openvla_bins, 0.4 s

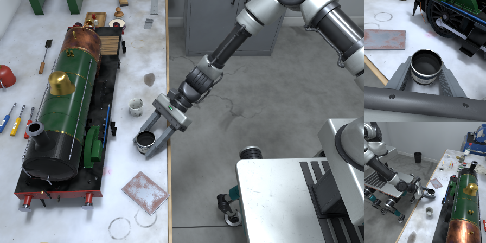R -123 78 931, -65 75 14, -63 -62 46, 57. Camera 811, 2 -61 -79

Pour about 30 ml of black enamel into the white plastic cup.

132 104 112 130 134 132 101
